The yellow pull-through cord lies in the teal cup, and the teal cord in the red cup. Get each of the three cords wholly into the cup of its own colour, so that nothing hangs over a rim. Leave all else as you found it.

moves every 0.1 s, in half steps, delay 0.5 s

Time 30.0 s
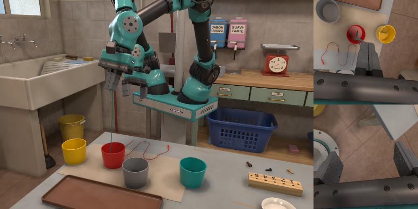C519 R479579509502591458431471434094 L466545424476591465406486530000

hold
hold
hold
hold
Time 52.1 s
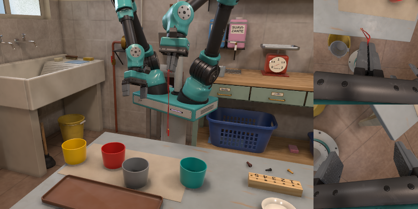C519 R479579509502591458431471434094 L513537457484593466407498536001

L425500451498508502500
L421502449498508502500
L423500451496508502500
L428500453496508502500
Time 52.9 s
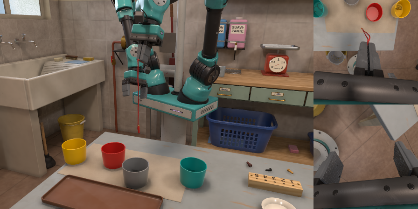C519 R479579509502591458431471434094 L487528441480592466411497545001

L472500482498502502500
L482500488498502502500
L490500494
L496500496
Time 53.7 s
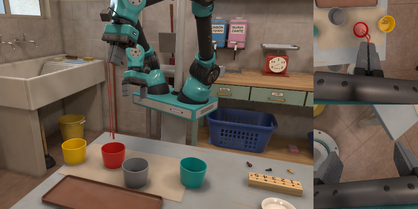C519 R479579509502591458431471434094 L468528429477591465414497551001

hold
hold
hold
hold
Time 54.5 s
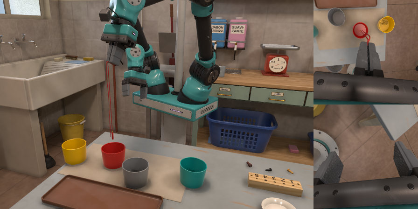C519 R479579509502591458431471434094 L468528429477591465414497551001

hold
hold
hold
hold
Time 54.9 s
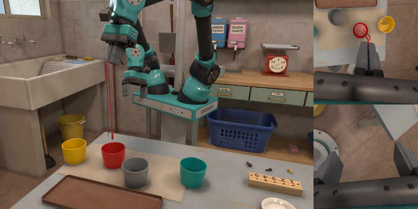C519 R479579509502591458431471434094 L468528429477591465414497551001

hold
hold
hold
hold
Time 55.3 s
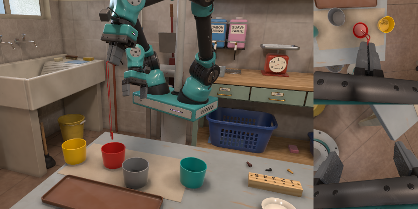C519 R479579509502591458431471434094 L468528429477591465414497551001

hold
hold
hold
hold
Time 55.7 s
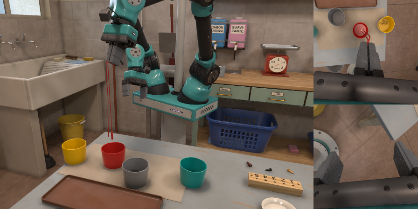C519 R479579509502591458431471434094 L468528429477591465414497551001

hold
hold
hold
hold
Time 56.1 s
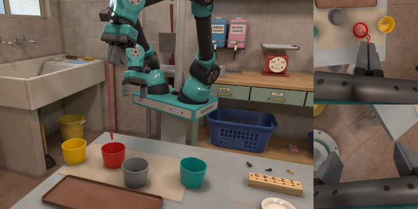C519 R479579509502591458431471434094 L468528429477591465414497551001

hold
hold
hold
hold
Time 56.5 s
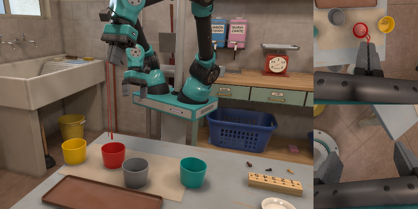C519 R479579509502591458431471434094 L468528429477591465414497551001

L500514500
L500534500
L500562500502500498500
L500586500
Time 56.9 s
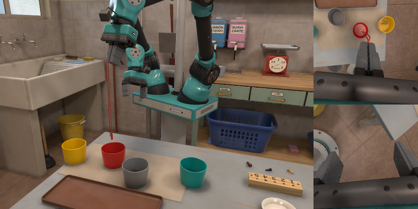C519 R479579509502591458431471434094 L468528429477591465414497551001

L500602500
L502604500502500500500
L500602500
L500604500
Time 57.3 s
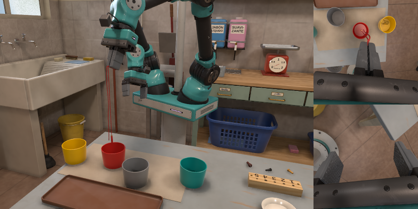C519 R479579509502591458431471434094 L468533429477591465414497551001

L500602500500500498500
L500604498502500498500
L496598494
L494596488502500500500
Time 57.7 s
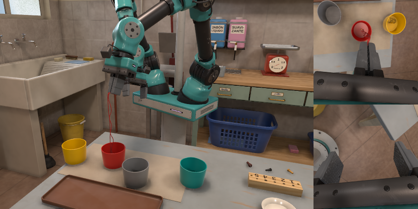C519 R479579509502591458431471434094 L468555429477592467414497551001

L494588486502500498500
L494578486
L496558490
L498538496
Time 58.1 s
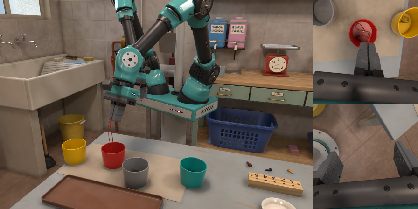C519 R479579509502591458431471434094 L468577428478592468414497551001

L500518500
L500506500
hold
hold
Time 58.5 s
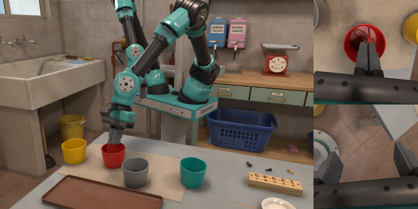C519 R479579509502591458431471434094 L466596426479593469414498551001

hold
hold
hold
L500500500500500500513
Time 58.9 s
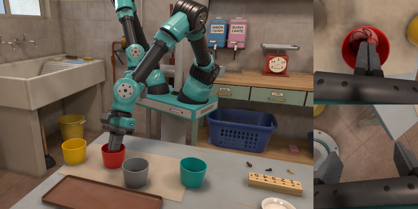C519 R479579509502591458431471434094 L466599425479593469414498551001

hold
hold
hold
hold
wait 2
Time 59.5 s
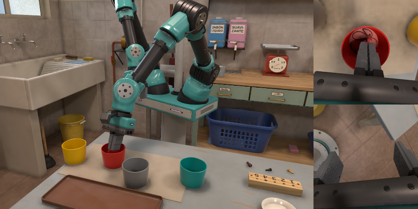C519 R479579509502591458431471434094 L466599425479593469414498551005

hold
L500488500
L500472500500500500506
L506446504
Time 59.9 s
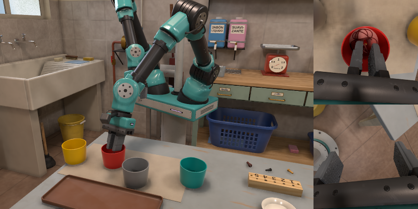C519 R479579509502591458431471434094 L466599425479593469414498551014

L512428510500500500521
L524424520
L532430528500500500524
L538440530
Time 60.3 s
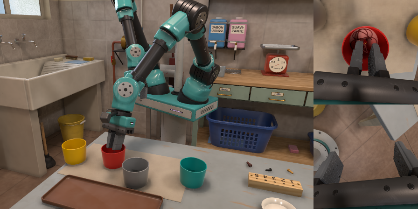C519 R479579509502591458431471434094 L466598425479593469414498551014

L538450532500500498525
L538456532
L538456532498500500525
L538456530
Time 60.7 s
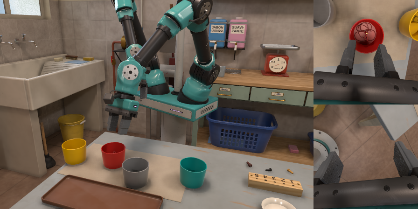C519 R479579509502591458431471434094 L470583428479593469414498551040

L536458530500500498516
L530468524500500498500
L520480516
L510488508
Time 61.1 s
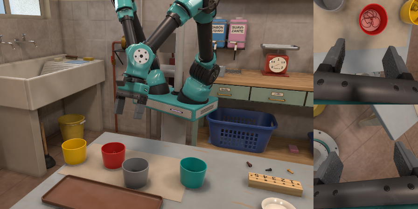C519 R479579509502591458431471434094 L478572435479592468414498551074

hold
hold
hold
hold
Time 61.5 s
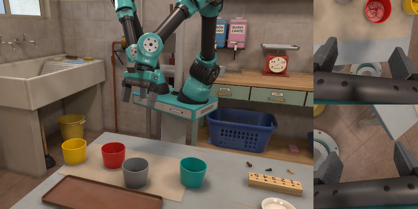C519 R479579509502591458431471434094 L486564440480592467414499551094

hold
hold
hold
hold
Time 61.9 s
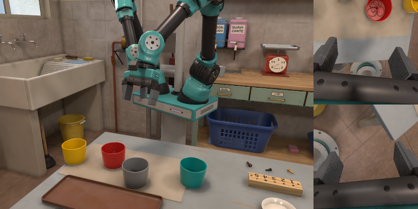C519 R479579509502591458431471434094 L486563441480592467414499551094

hold
hold
hold
hold
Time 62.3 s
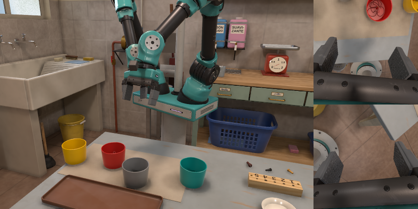C519 R479579509502591458431471434094 L486563441480592467414499551094

hold
hold
hold
hold
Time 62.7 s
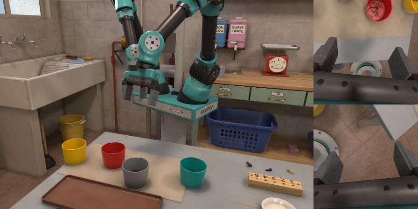C519 R479579509502591458431471434094 L486563441480592467414499551094

done
